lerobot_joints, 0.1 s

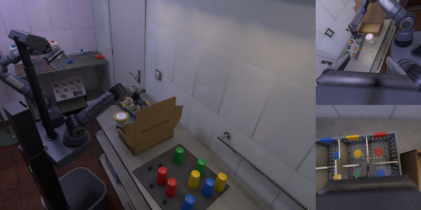R joints 15 48 24 82 113 -43 52, 650 -237 985, 44 -9 -89, -19 -98 0, 3. L joints -37 -32 -12 100 8 83 106, 256 175 1370, 32 -68 -66, -92 -5 -40, 110. Torso joints 588. Base. Camera -414 -1163 1982, 67 48 -57, 61 -79 6
{"right_j1.pos": 14.8, "right_j2.pos": 47.8, "right_j3.pos": 24.0, "right_j4.pos": 81.7, "right_j5.pos": 112.7, "right_j6.pos": -42.7, "right_j7.pos": 52.1, "right_grip.pos": 3, "left_j1.pos": -37.2, "left_j2.pos": -31.9, "left_j3.pos": -12.3, "left_j4.pos": 100.3, "left_j5.pos": 7.6, "left_j6.pos": 82.6, "left_j7.pos": 105.6, "left_grip.pos": 100, "t1.pos": 587.7, "forward.pos": 0.0, "left.pos": 0.0, "turn_left.pos": 0.0}

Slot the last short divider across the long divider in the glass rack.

{"right_j1.pos": 14.9, "right_j2.pos": 47.9, "right_j3.pos": 23.9, "right_j4.pos": 81.6, "right_j5.pos": 112.6, "right_j6.pos": -42.6, "right_j7.pos": 52.1, "right_grip.pos": 13, "left_j1.pos": -37.2, "left_j2.pos": -31.8, "left_j3.pos": -12.3, "left_j4.pos": 100.2, "left_j5.pos": 7.6, "left_j6.pos": 82.6, "left_j7.pos": 105.6, "left_grip.pos": 100, "t1.pos": 587.5, "forward.pos": 0.0, "left.pos": 0.0, "turn_left.pos": 0.0}
